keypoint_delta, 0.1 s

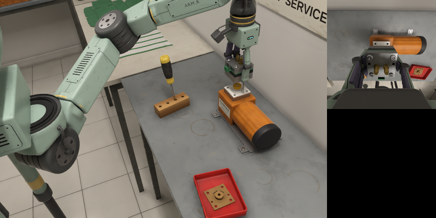R 167 485 722, -1 100 0, 34 0 -94, 57. Base. Camera 665, -7 64 76, 99 11 0

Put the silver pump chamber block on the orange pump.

R499505499503500492497500510 B500500500
